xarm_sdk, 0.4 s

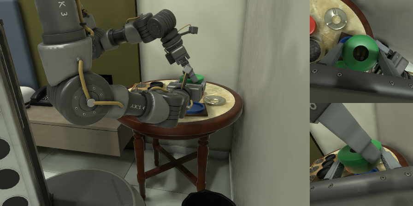R 497 -7 271, 72 69 0, 69 -72 0, 78. L 494 -10 301, 46 -18 -87, -38 -93 0, 85. Base. Camera 56 -697 532, 36 85 -38, 91 -40 -4
right.set_servo_cartesian([496.5, -7.5, 271.0, -60.9, -89.8, -75.2])
right.set_gripper_position(605)
left.set_servo_cartesian([494.4, -9.8, 301.1, -179.8, -29.8, -22.2])
left.set_gripper_position(655)
base.move(0.0, 0.0, 0.0)

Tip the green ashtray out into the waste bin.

right.set_servo_cartesian([495.2, -12.4, 269.3, -138.9, -89.6, 2.4])
right.set_gripper_position(528)
left.set_servo_cartesian([495.1, -5.8, 328.0, -180.0, -29.8, -21.8])
left.set_gripper_position(579)
